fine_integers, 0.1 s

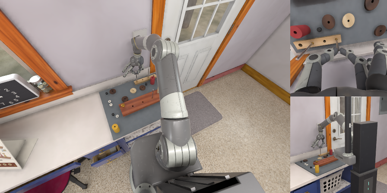R 769 22 932, 0 11 -99, 0 99 11, 1, tips 0 -13 175, 30 110 168, 0 11 177, -30 110 169. Base. Head -15 56. Camera 9 138 1662, 55 -14 -82, -25 -97 0
76894,2191,93212,-3,-31370,-1690,100,0,-1324,17459,3035,11039,16827,0,1106,17705,-3034,10986,16850,0,0,0,-2573,9700

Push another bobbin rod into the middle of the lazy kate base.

76905,2195,93397,-3,-31371,-1691,0,0,1223,16065,3034,10239,17327,0,-2833,15178,-3034,10186,17351,0,0,-1,-2554,9696
